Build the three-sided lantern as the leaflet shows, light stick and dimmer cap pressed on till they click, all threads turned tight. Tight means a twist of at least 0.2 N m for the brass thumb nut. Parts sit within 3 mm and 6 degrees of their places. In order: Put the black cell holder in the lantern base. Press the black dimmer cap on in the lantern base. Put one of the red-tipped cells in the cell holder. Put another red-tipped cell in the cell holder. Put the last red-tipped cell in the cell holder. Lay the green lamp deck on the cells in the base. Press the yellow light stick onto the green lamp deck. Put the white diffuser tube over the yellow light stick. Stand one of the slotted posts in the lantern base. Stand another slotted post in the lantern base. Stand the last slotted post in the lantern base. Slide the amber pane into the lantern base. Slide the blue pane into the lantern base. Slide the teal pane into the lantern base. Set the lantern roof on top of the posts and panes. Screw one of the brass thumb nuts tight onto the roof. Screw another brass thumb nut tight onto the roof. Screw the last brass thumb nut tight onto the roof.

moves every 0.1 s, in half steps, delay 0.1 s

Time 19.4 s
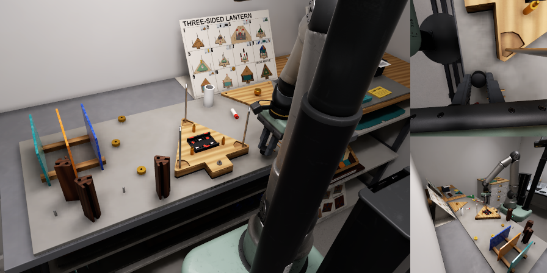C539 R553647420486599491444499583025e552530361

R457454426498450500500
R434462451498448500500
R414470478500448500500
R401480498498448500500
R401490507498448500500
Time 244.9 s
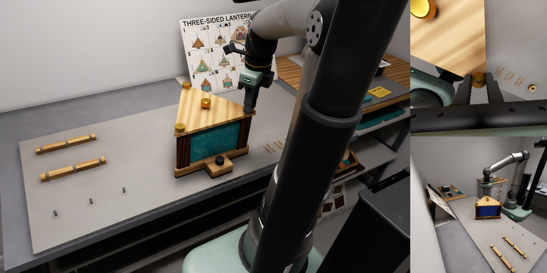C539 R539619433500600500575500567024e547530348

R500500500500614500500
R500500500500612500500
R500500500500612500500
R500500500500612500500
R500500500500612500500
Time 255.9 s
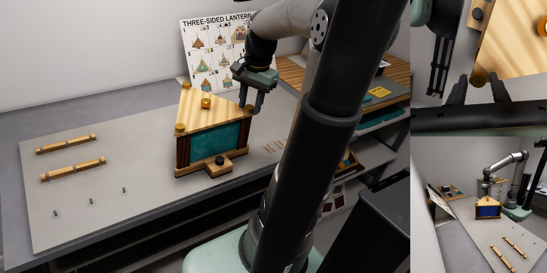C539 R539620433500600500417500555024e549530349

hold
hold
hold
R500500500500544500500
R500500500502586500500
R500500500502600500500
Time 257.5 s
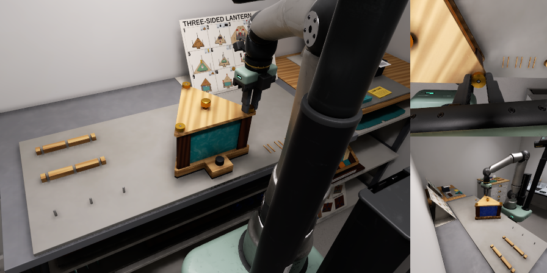C539 R539620433500600500591500541023e546530348

R500500500500600500500
R500500500500602500500
R500500500500602500500
R500500500500600500500e487500499
R500500500500600500500
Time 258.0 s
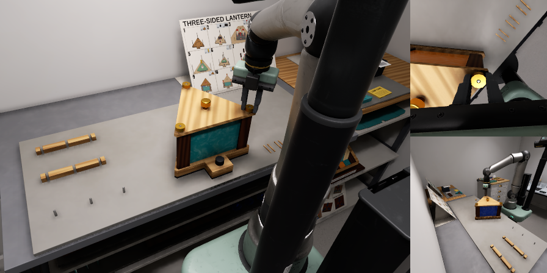C539 R539620433500600500585500448023e545530348

R500500500500602500500
R500500500500600500500
R500500500500600500500
R500500500500598500500
R500500500500576500500
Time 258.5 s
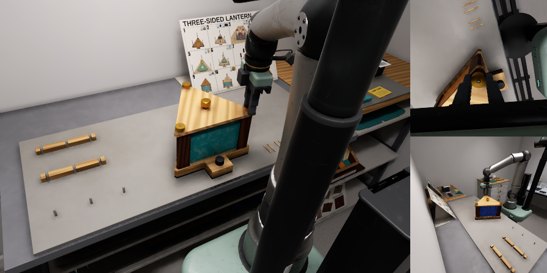C539 R539620433500600500506500400023e543531348

R500500500500552500500
R500500500500544500500
R500500500500542500500
R500500500500542500500
R500500500500542500500
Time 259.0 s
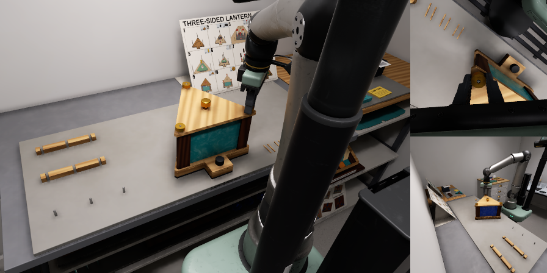C539 R539620433500600500457500410023e543531348

R500500500500542500500
R500500500500542500500
R500500500500542500500
R500500500500542500500e489500499
R500500500500544500500
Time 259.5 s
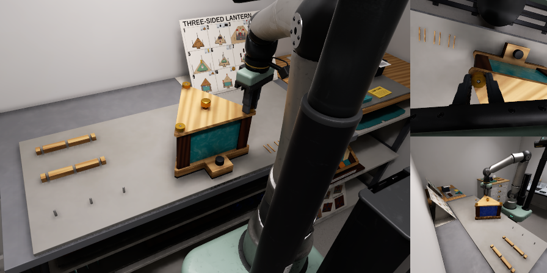C539 R539620433500600500424500435023e541531347

R500500500500542500500
R500500500500532500500
R500500500500500500500
hold
hold
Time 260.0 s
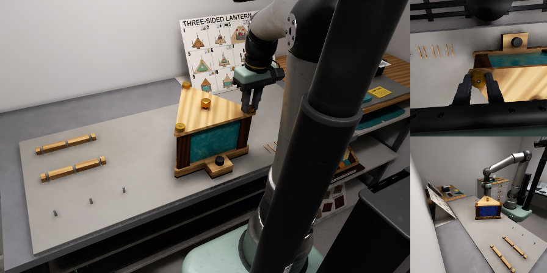C539 R539620433500600500414500448023e541531347

hold
hold
R500500500500498500512
hold
hold
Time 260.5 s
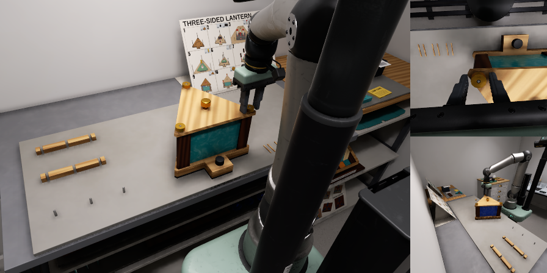C539 R539620433500600500415500448035e541531347

R500490500
R500476500
R500458500
R500442500
R500434500
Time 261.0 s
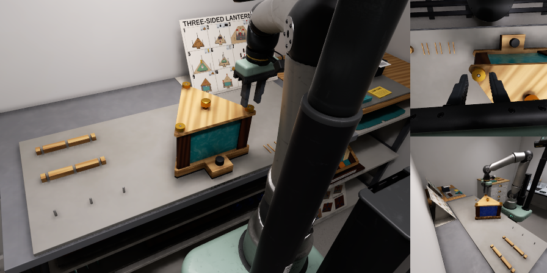C539 R539609433500600500415500448035e539531345

R500432500
R500442500
R500458500
R500478500
R500492500
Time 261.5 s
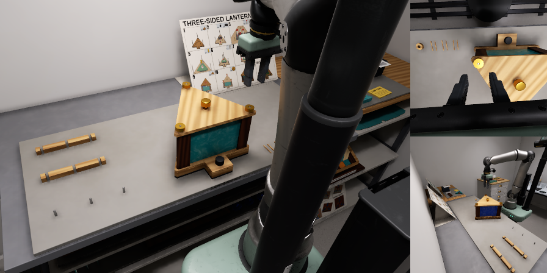C539 R539597433500600500415500447035e538531342

hold
hold
hold
hold
hold
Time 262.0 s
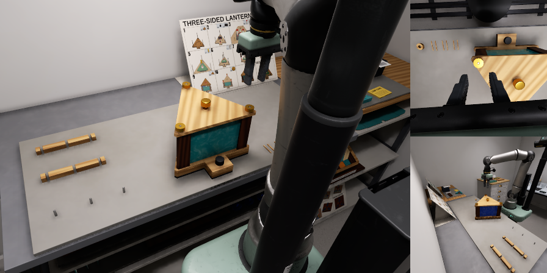C539 R539597433500600500415500447035e538531342

hold
hold
hold
hold
hold
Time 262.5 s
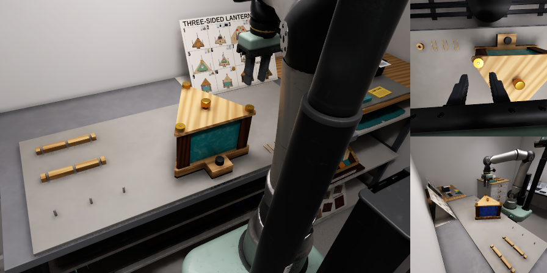C539 R539597433500600500415500447035e538531342

done
